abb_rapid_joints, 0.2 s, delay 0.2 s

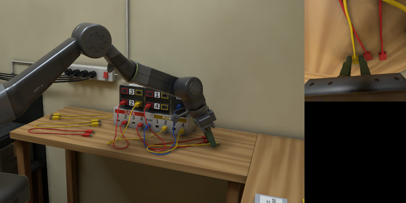R joints 50 66 45 -12 45 25, 493 -664 15, 15 -40 -90, 93 36 -1, 19. Torso joints 360. Camera -706 -683 494, 94 19 -27, 20 -98 2
MoveAbsJ [49.9,65.8,45.3,-11.9,45.2,25.4], vmax, fine, tool0;
g_MoveTo 19.3;
Set_torso [360.5];

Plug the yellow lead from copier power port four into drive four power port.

MoveAbsJ [50.0,63.8,45.6,-10.8,47.0,23.4], vmax, fine, tool0;
g_MoveTo 0.0;
